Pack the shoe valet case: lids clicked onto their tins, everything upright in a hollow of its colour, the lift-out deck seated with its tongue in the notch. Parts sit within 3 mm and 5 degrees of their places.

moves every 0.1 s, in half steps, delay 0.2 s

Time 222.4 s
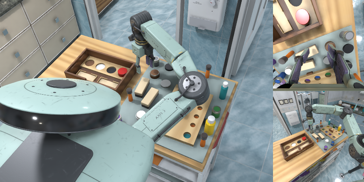C549 R499723480499600500581500559057e540676397

R560536477498522500500
R535526488500512500500
R513514494
R504506500500502498500
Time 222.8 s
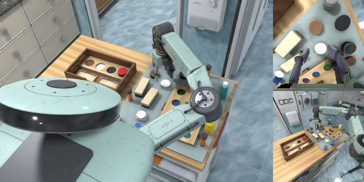C549 R516731473499600500592501540057e545679388

hold
hold
R498512500
R498526502
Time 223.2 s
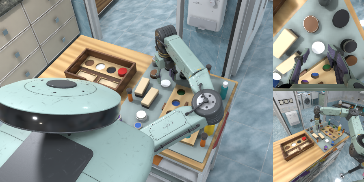C549 R517733473500600500592500538057e545679387

R498530502
R498526502
R500518500
R500512500
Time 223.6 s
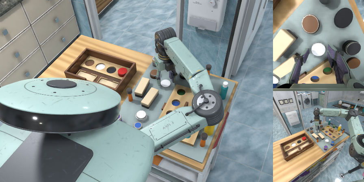C549 R517738473500600500592500539057e546682388

hold
R500502500
hold
hold
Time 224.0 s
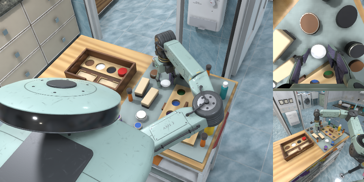C549 R517740473500600500592500539057e546682388

R500500500500500500460
R500500500500500500460
R500500500500500500460
R500500500500500500460
R500500500500500500460
R500500500500500500490
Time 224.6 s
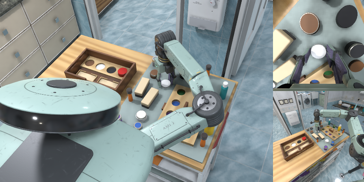C549 R517740473500600500592500539047e546682388

R500500500500500500490
R500500500500500500490
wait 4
R500484498
R497464494500502500500
R488438479500506500500
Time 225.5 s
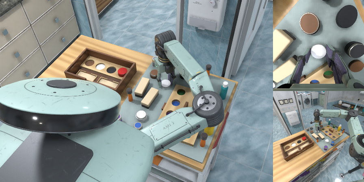C549 R517740473500600500592500539046e546682388

R477424460500510500500
R463428436500516500500
R450444415498522500500
R441464400498526502500e509488439
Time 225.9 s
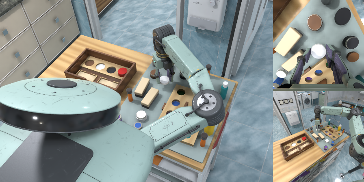C549 R513726468501600501594499533046e545674381

R438482396498526502500e514508442
R438494392498526502500e507500437
R438498392496528502500
R443502402496526502500e498488442
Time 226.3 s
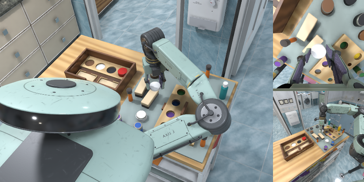C549 R501719447501600501599499515046e546671367

R450508415496522502500e508516465
R465514442498514502500e512528485
R480516466498508502500e509520491
R492510487
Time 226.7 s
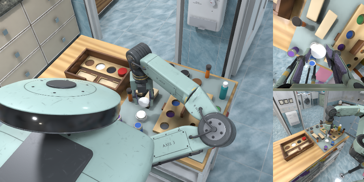C549 R489720427500600501600500498046e547673358

R498504496
hold
hold
R501518506
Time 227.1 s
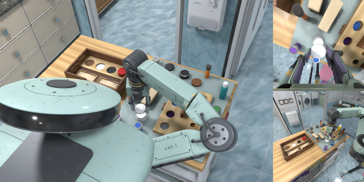C549 R488722424500600500600500496046e547673358

R499536512
R500540514
R501536512
R501532506
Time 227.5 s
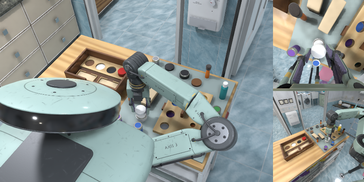C549 R488728426500600499600500496046e548675360

R498528502
R500520500
R500516500
R500514500
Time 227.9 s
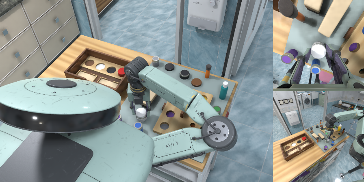C549 R488734427500600500600500496046e549677361

R500514500
R500514500
R500514500
R500516500
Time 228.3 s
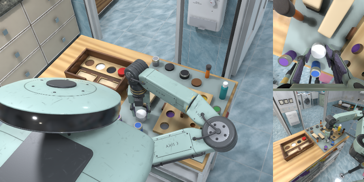C549 R488736427500600500600500496046e549678361

R500516500
hold
hold
R500496500
R500472500
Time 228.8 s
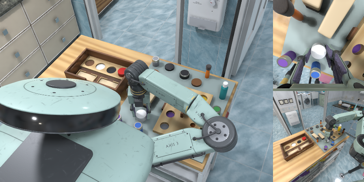C549 R488737427500600500600500496046e549678361

R498432504
R491404513
R472406541e476450553
R454422572e476472605
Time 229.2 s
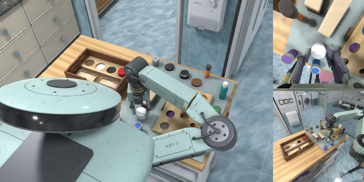C549 R487727428500600500600500496046e547673361

R438448593e468480630
R433472604e459492637
R428486611e451504638
R426498613e442502625
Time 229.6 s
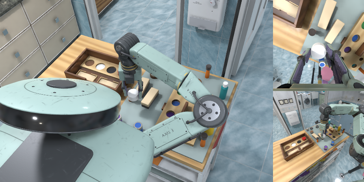C549 R477713443500600499600500496046e540668386

R428506613e434496610
R428510611e429500601
R428514611
R428516613
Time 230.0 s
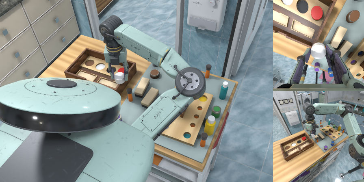C549 R462712467500600498600500496046e527668411

R428518611
R430518609
R435520600
R444524589504502500500
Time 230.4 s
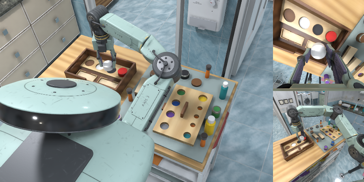C549 R447716490500600498600500496046e507671430

R461522563
R476518539
R490512517
hold
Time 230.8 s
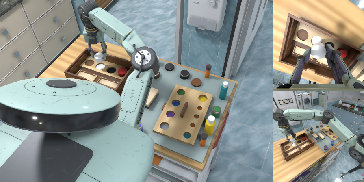C549 R437720506500600499600500495046e493675439

hold
R500498500
hold
hold
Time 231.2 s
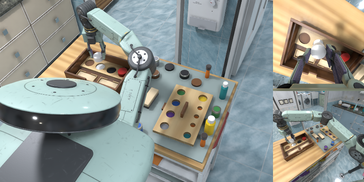C549 R436721508500600500600500495046e493675439

hold
R500518500
R500538500
R500546500
R498542500
R500534500
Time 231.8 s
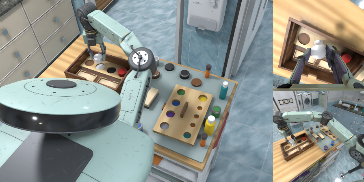C549 R436726508500600500600500495046e494678439

R500528500
R500522500
R500518500
R500512500
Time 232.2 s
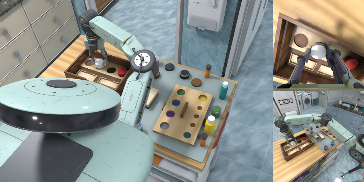C549 R436733508500600500600500495046e495681440

R500506500
R500502500
hold
hold
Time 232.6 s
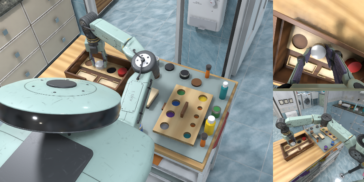C549 R436735508500600500600500495046e496681440

R500502500500498500510
hold
hold
hold
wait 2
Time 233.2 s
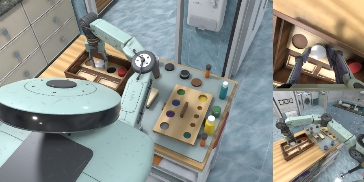C549 R436736508500600500600500496056e496681440

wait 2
R500484500
R502466500500502500500
R512442499500506500500
R526428497500512500500
R560436495500524500500
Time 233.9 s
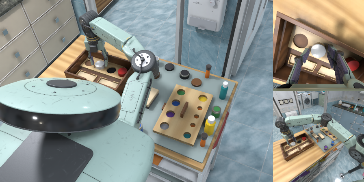C549 R436731508500600500600500495056e495678439

R592454494500538500500
R612478494498548500500
R618492493498552500500
R620502491500552500500
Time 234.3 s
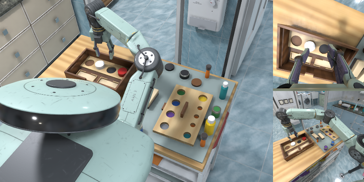C549 R451719507500600501596500474056e504672432

R622506490500552498500
R622508490498552498500
R620508493498552500500
R622510492500552500500
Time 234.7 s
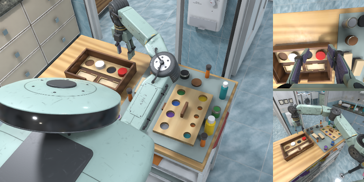C549 R477719505500600500579500439056e517671423

R620512493500550500500
R622518492500550498500
R618524491500550498500
R600536493500544500500
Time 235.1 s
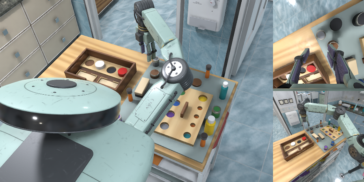C549 R503721503499600500551500414056e526672415

R578546495500534500500
R548544497500520498500
R520532498500508498500
R504516500
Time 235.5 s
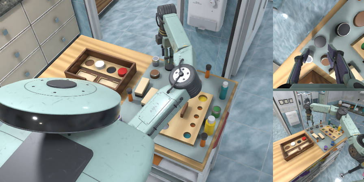C549 R522730501500600500524500403056e531676412

hold
hold
hold
R500512500
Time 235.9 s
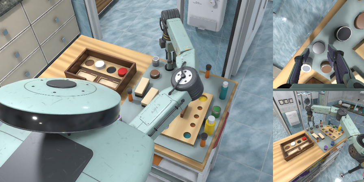C549 R524733501500600500522500402056e531677412

R500526498
R502530498
R500524500
R498518500
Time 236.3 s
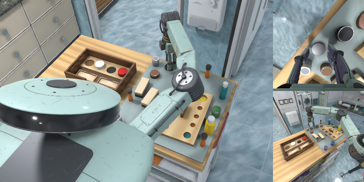C549 R524737501500600500522500402056e532679411

R500512500
hold
R500502500
hold
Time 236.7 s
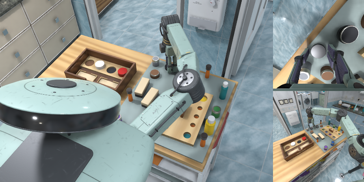C549 R524740501500600500522500402056e533680411

hold
R500500500500500500460
R500500500500500500460
R500500500500500500460
R500500500500500500460
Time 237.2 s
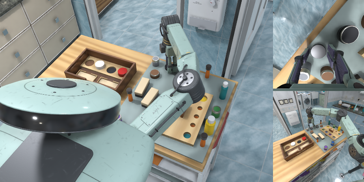C549 R524740501500600500522500402051e533680411

R500500500500500500490
R500500500500500500490
R500500500500500500490
hold
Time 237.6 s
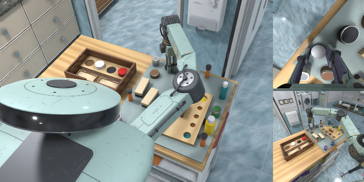C549 R524740501500600500522500402046e533680411

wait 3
R504484498500502500500
R509464489
R527440469500504500500
R545426451500508500500
R554430440500510500500
R550448442500510502500
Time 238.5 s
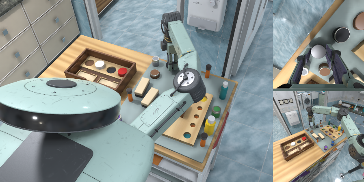C549 R528731497501600500520500402046e534674405

R538472458
R523494473498504500500
R511504489
hold
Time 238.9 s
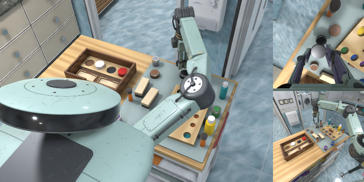C549 R537721486500600501514501401046e538670395

hold
R506518501e508518501
R512536503e512526499
R514542502e510520499
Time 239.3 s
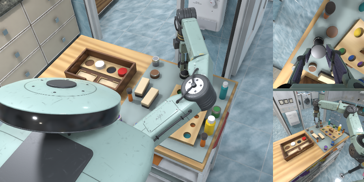C549 R538723485500600500513500401046e539672395

R512538501
R506530499
R502528500
R500522500
